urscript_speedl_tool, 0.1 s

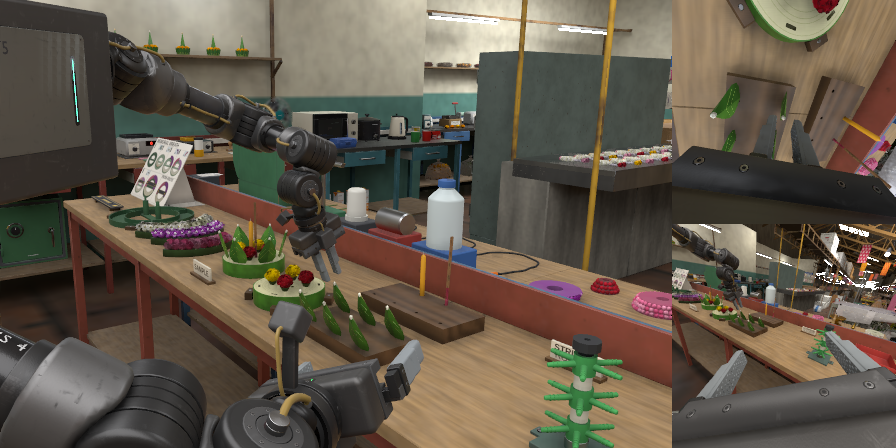R 23 275 563, 37 7 93, 88 -35 -33, 110. L -9 408 1289, 31 93 22, 74 -38 55, 22. Camera 1397, 0 23 97, 100 -1 0

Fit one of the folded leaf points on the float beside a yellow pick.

speedl(in_tool([0.000, 0.000, 0.000, 0.00, 0.00, 0.00]), a=5) # right
rq_move(0) # right
speedl(in_tool([-0.004, 0.001, 0.013, 0.00, 0.00, 0.00]), a=5) # left
rq_move(205) # left
